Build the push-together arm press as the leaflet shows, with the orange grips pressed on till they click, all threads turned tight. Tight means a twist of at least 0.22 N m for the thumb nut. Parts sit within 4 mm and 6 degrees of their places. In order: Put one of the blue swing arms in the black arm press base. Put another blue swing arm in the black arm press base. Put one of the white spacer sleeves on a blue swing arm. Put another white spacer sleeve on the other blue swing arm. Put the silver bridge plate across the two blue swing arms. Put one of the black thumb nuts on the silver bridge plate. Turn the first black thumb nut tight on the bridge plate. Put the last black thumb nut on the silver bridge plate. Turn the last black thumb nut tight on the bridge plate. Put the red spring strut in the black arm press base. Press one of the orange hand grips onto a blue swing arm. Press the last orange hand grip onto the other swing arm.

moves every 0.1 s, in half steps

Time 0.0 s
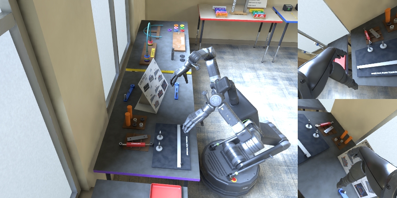C539 R559756610500600500403500474096t515488623i521606624m504606625r487607622l472604602e624732679 L566752495500600500597500526096t515512623i521394624m504394625r487393622l472396602e639747457

R503498499 L503498499
R504488500 L506488501e487504502
R508470502499500502500e514470499 L510468503499500502500e477504503
R512450503500500504500e524444498 L511448504e470494507
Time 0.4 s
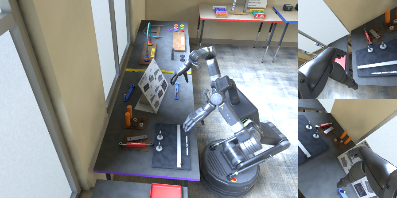C539 R559752610500600500403500474096t515488623i521606624m504606625r487607622l472604602e625730679 L567748496500600500597501526096t515512623i521394624m504394625r487393622l472396602e637747457

R512438503e526428495 L511436502501500503500e470484515
R506436501e517426491 L506436501e473480518
R498448499e510432492 L499450497500500500500e480478518
R494456499e507436492 L494458499e481478519
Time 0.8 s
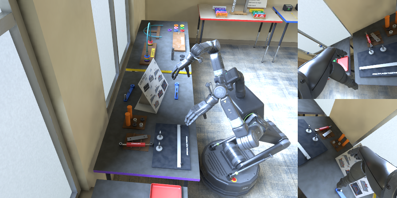C539 R560741610499600500403499474096t515488623i521606624m504606625r487607622l472604602e630716678 L568737496499600500597501526096t515512623i521394624m504394625r487393622l472396602e632743461

R494462499e507438492 L494464499e481482519
R497472498499500497500e503442495 L494474499499500497500e481492519
R497490498e497460498 L495492497e482504515
R497500498 L495502497e485510510
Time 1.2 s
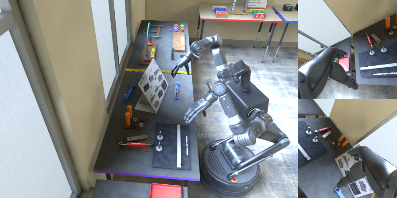C539 R559736610500600500403500474096t515488623i521606624m504606625r487607622l472604602e631705677 L566733495500600500597500526096t515512623i521394624m504394625r487393622l472396602e629741464

Le495510501
hold
hold
hold
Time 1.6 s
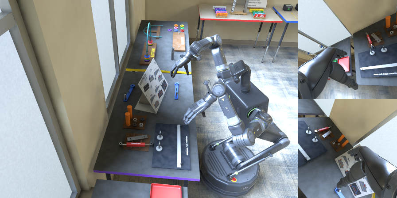C539 R559737610500600500403500474096t515488623i521606624m504606625r487607622l472604602e630705677 L566733495500600500597500526096t515512623i521394624m504394625r487393622l472396602e628742464

hold
Ri501500500r500494501l500499500
Ri502500500m501500500r500467498l502482507
Rm502500500r502439474l505451500
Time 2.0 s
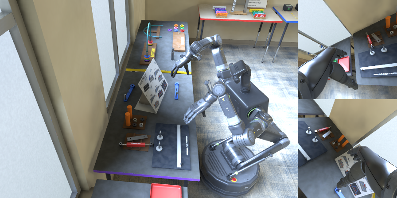C539 R559737610500600500403500474096t515488623i523605624m505606625r487583622l473593607e630705678 L566733495500600500597500526096t515512623i521394624m504394625r487393622l472396602e628742464

Ri502500500m502500500r502446453l507438474
Rr504471452l505458454
Rr502493474
Rr500499492l501500481
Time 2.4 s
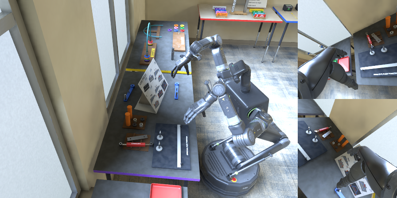C539 R559737610500600500403500474096t515488623i524605624m506606625r490539571l478539565e630705678 L566733495500600500597500526096t515512623i521394624m504394625r487393622l472396602e628742464

Rr500500495l501501493
R502498501
R501496505r500501497
R500492516499504502500
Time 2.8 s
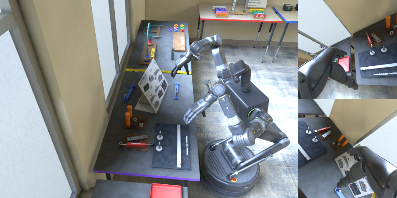C539 R559737610500600500403500474096t515488623i524605624m506606625r490540567l479540560e630705678 L566733495500600500597500526096t515512623i521394624m504394625r487393622l472396602e628742464

R500488528498508503500r500500499
R500484542498510503500e520508517
R500482554497512505500e527510521
R499482567495514504500e530516528
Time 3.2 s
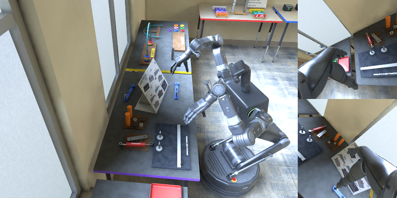C539 R558734619497600498402497481096t515488623i524605624m506606625r490540566l479540560e634707681 L566733495500600500597500526096t515512623i521394624m504394625r487393622l472396602e628742464

R500482577494516506500e533522534
R503484588492520505500e536528538
R506484595491520506500e541534541
R508490598490522505500e540540543
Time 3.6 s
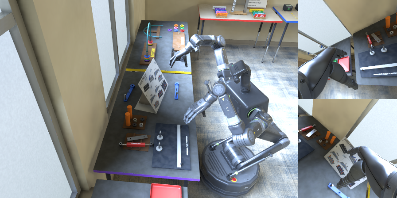C539 R558731636493599493400493494096t515488623i524605624m506606625r490540566l479540560e641712688 L566733495500600500597500526096t515512623i521394624m504394625r487393622l472396602e628742464

R511496602488520504500e539548544
R511504605486520503500e536554545
R514514604485520502500e533562546
R514522597484518500500e527566544
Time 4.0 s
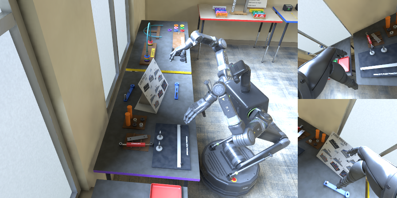C539 R559733653490598485401491506096t515488623i524605624m506606625r490540566l479540560e648723698 L566733495500600500597500526096t515512623i521394624m504394625r487393622l472396602e628742464

R513532587484516500500e518570539 L503498499
R507540577485512498500
R503546565483510497500
R500550551484506495500e491576527
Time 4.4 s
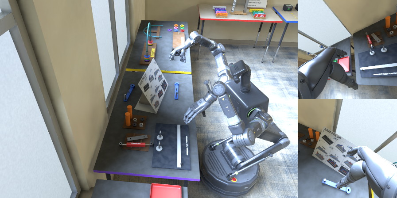C539 R560742670489596472402494517096t515488623i524605624m506606625r490540566l479540560e650738705 L566733495500600500597500526096t515512623i521394624m504394625r487393622l472396602e628742464

R494552536485502493500e482574522
R489554522487498494500e471574517
R482552506490496494500e461568511
R477548491491494495500e456562506
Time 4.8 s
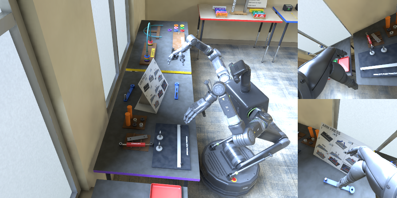C539 R557752674493593464401499516096t515488623i524605624m506606625r490540566l479540560e646752709 L566733495500600500597500526096t515512623i521394624m504394625r487393622l472396602e628742464

R476542478496492495500e446554500
R475534468498488496500e444546496
R473524460502486497500e440534492
R473516456504486498500e442522488
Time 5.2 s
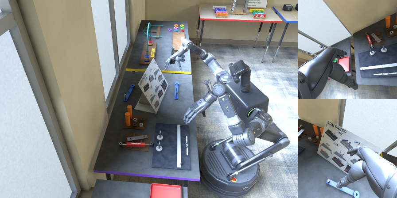C539 R552759667499593462400502508096t515488623i524605624m506606625r490540566l479540560e636761708 L566733495500600500597500526096t515512623i521394624m504394625r487393622l472396602e628742464

R473508451505486499500e439514484
R476502451508488498500e439510482
R478496452509488501500
R481492454511488502500
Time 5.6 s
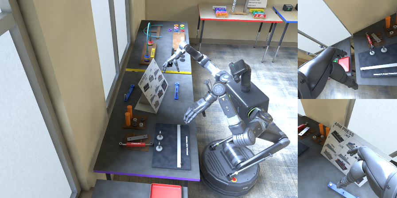C539 R547760658503594467400503500096t515488623i524605624m506606625r490540566l479540560e624763705 L566733495500600500597500526096t515512623i521394624m504394625r487393622l472396602e629741464

R485488456512490503500
R487484459512492503500
R489482463512492503500e462484482
R494482468512494503500
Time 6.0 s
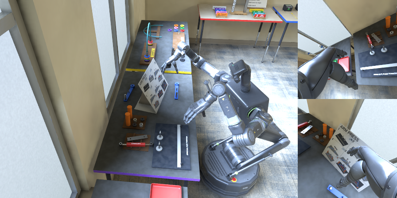C539 R544758652503597475400502494096t515488623i524605624m506606625r490540566l479540560e614764700 L566733495500600500597500526096t515512623i521394624m504394625r487393622l472396602e628741464

R497482475512496503500
R498486480510496503500e490472494
R498488485508496502500e514456504 Le498500499
R499488490
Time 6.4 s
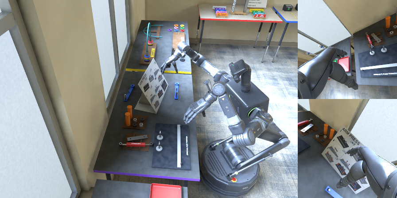C539 R543755648502598482400500491096t515488623i524605624m506606625r490540566l479540560e612758699 L566733495500600500597500526096t515512623i521394624m504394625r487393622l472396602e629741464

R501494494
R501498494
R502498497502500501500
hold
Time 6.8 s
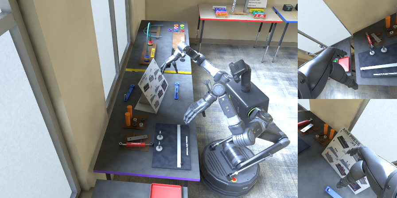C539 R543755647502598483400500491096t515488623i524605624m506606625r490540566l479540560e613756699 L566733495500600500597500526096t515512623i521394624m504394625r487393622l472396602e628741464

hold
R503496499
hold
R500486500498500499500t500505501i500492501m500495500
R497466501496500500500t500510501i500486501m500489500
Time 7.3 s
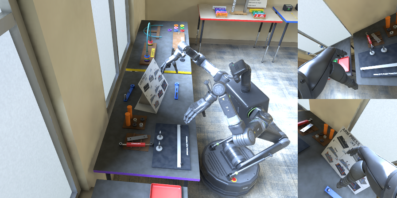C539 R543755648502598483400500491096t515489623i524603625m506605625r490540566l479540560e612756699 L566733495500600500597500526096t515512623i521394624m504394625r487393622l472396602e628741464

R495446501493500500500t500511501i500486500m500488500
R492438502493500500500t500513500i500489500m500488500
R493448500494500499500t500512500i500495500m500488500
R496468500496500500500t500511500i500494500m500489500
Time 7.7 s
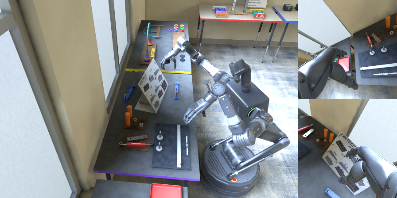C539 R541745648502598478400500491068t515505624i524587625m506589625r490540566l479540560e608753695 L566733495500600500597500526096t515512623i521394624m504394625r487393622l472396602e628741464

Rt500506500i500495500m500495500
Rt500504500i500498500
Rt501515499i499493500m500493499r500501498l500500498
Rt500502500i500498500m500498500r500501500l500499500
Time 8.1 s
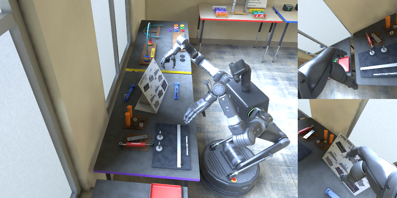C539 R541743648502597477400500491053t515514624i524582625m506582625r490540566l479540559e607752695 L566733495500600500597500526096t515512623i521394624m504394625r487393622l472396602e628741464

Rt500497500i500501500r500500501
R504496498i500503500m500503500
R504494498
hold
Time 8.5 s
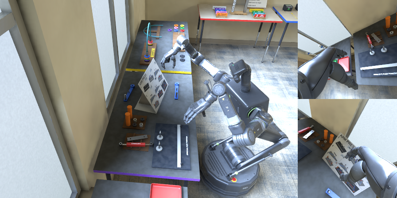C539 R541743648502597477400500491055t515512624i523582625m506582625r490540566l479539560e607752695 L566733495500600500597500526096t515512623i521394624m504394625r487393622l472396602e628741464

hold
hold
B501498500
B503492501
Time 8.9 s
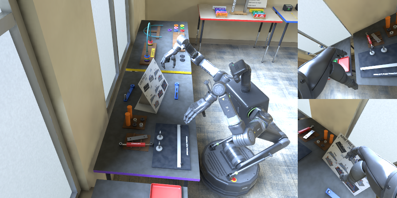C539 R541743648502597477400500491056t515511624i523582625m506583625r490540566l479539560e607752695 L566733495500600500597500526096t515512623i521394624m504394625r487393622l472396602e628741464

R503498499 B508481502
B512470503
B517460504
B520452505
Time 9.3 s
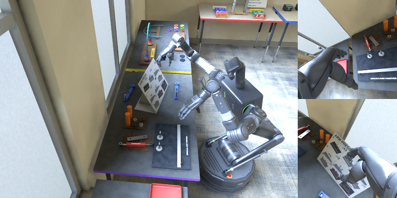C539 R531743658502597477400500490056t515511624i523582625m506583625r490540566l479539560e599752704 L558733506500600500596500527096t515512623i521394624m504394625r487393622l472396602e622741473

B523446506
B524442507
B526438507
B527436507
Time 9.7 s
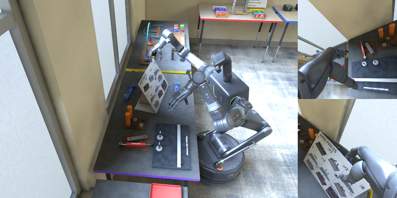C539 R513743676503597477401500488056t515511624i523582625m506583625r490540566l479539560e580752723 L542733525500600500596500529096t515512623i521394624m504394625r487393622l472396602e608741493

B526437507
B526439507
B524444506
B521449505
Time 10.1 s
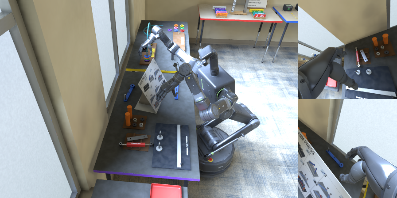C539 R494743695503597477401500486056t515511624i523582625m506583625r490540566l479539560e560752742 L526733544500600499595500531096t515512623i521394624m504394625r487393622l472396602e592741513

B518456505
B515465504
B511475503
B506486502
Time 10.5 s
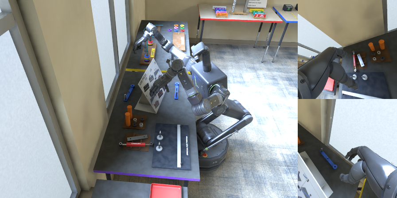C539 R484743704504597477401500485056t515511624i523582625m506583625r490540566l479539560e548752754 L518733554500600499595500532096t515512623i521394624m504394625r487393622l472396602e583741525

hold
hold
hold
hold
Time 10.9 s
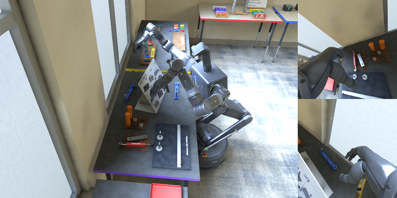C539 R484742703503597478401500485056t515511624i523582625m506583625r490540566l479539560e547752755 L519733553500600500595500532096t515512623i521394624m504394625r487393622l472396602e583741526

hold
hold
hold
hold
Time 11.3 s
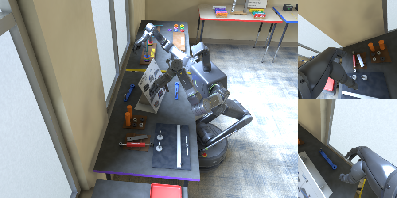C539 R484743704504597477401500485056t515511624i523582625m506583625r490540566l479539560e547752755 L518733554500600500595500532096t515512623i521394624m504394625r487393622l472396602e582741526

R496516500 L516496489e516496489
R487540502497500501500 L528494477e535488477
R476570504494500499500 L545492464e557484464
R469588505491500499500 L552492457e566488460
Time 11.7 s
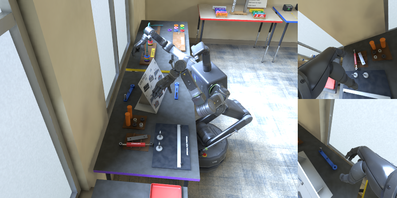C539 R480753705504597475401500485056t515511624i523582625m506583625r490540566l479539560e549755757 L523732549500600500595500532096t515512623i521394624m504394625r487393622l472396602e588739522

R462600505491500499500 L547498461e564492464
R462606505491502499500 L535504470e554494472
R462606505491502499500 L520506486
R463608503493500500500
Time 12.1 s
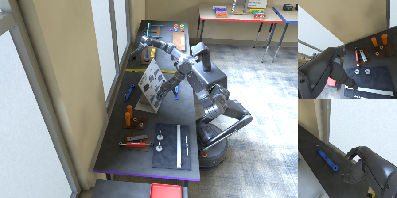C539 R472773705505595469401500486056t515511624i523582625m506583625r490540566l479539560e554761761 L529733544500600500595500532096t515512623i521394624m504394625r487393622l472396602e598738517

R466604498493500500500
R470602491493500500500
R475596483
R481594474497502501500
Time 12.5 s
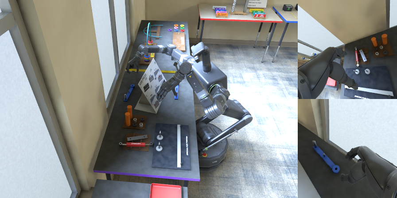C539 R466793703505594466401500485056t515511624i523582625m506583625r490540566l479539560e555765762 L529733544500600500595500532096t515512623i521394624m504394625r487393622l472396602e598738517

R487588467497502501500
R491580464
R495566466
R496550472e485502491
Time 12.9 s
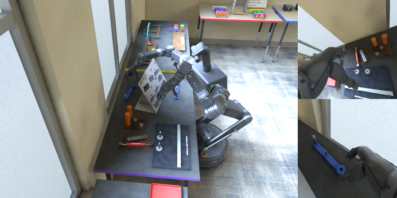C539 R464808697505593465401500486056t515511624i523582625m506583625r490540566l479539560e553768760 L529733544500600500595500532096t515512623i521394624m504394625r487393622l472396602e598738517

R500528481e490498494
R501508491e495498497
Re498500499
hold
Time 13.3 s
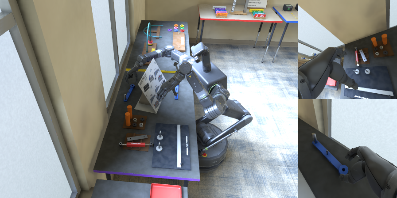C539 R464811695505593465401500486056t515511624i523582625m506583625r490540566l479539560e552768760 L529733544500600500595500532096t515512623i521394624m504394625r487393622l472396602e598738517

hold
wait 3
R502494501 L504496498
hold
hold
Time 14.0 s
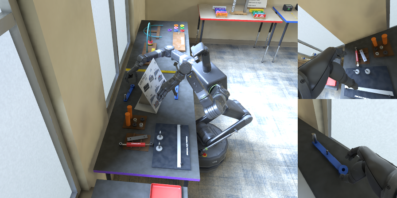C539 R464811695505593465401500486056t515511624i523582625m506583625r490540566l479539560e552768760 L529733544500600500595500532096t515512623i521394624m504394625r487393622l472396602e598738517

L504498498
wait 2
R501512498
R501528498
R501544498
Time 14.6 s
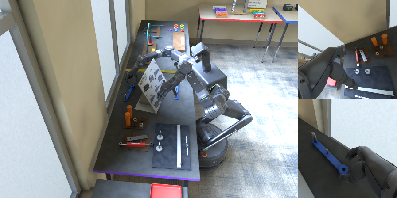C539 R464813695505593465401500486056t515511624i523582625m506583625r490540566l479539560e552769760 L529733544500600500595500532096t515512623i521394624m504394625r487393622l472396602e598738517

R501546498
R501540498
R502530501
hold
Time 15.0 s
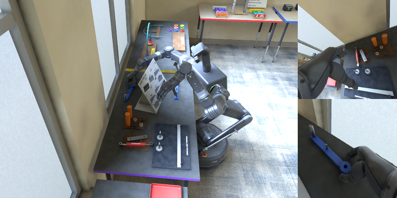C539 R464822695505593465401500486056t515511624i523582625m506583625r490540566l479539560e551770759 L529733544500600500595500532096t515512623i521394624m504394625r487393622l472396602e598738517

R503504499
hold
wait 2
Rt500504500i500497500m500498500
Rt500506500i500495500m500495500
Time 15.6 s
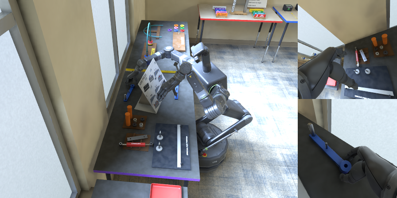C539 R464823695505593465401500486053t515513624i523581625m506582625r490540566l479539560e551770759 L529733544500600500595500532096t515512623i521394624m504394625r487393622l472396602e598738517

hold
Rt500504500i500495500m500495500
Rt500504500i500495500m500495500
Ri500495500
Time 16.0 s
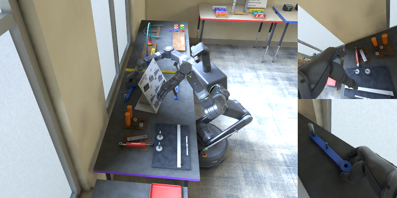C539 R464823695505593465401500486041t515518624i523574625m506575625r490540566l479539560e551770759 L529733544500600500595500532096t515512623i521394624m504394625r487393622l472396602e598738517

Rt500499500i500495500m500496500
Ri500495500m500496500
Ri500495500m500496500
Ri500499500m500496500
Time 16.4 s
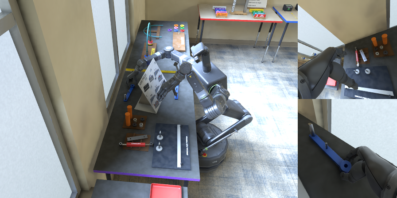C539 R464823695505593465401500486037t515517624i523569626m506570625r490540566l479539560e551770759 L529733544500600500595500532096t515512623i521394624m504394625r487393622l472396602e598738517

Rm500496500
Ri500501500m500496500
Rt500502500i500499500m501500500
Rt500511499i500495499m500497499r500500498l500501499
Rt501520497i499491498m500493498r500500497l501500497
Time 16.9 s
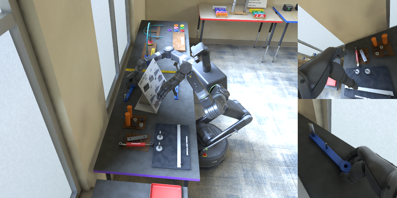C539 R464823695505593465401500486035t515518624i523568625m506568625r490540566l479539559e551770759 L529733544500600500595500532096t515512623i521394624m504394625r487393622l472396602e598738517

Rt502524494i499489497m499490496r500500497l501500497
R501496503m499489496r500500497l501500497
R500494519500494500500t502523494i499487496m499487495r500500497l501500497
R501492538500488500500i498487497r500500497
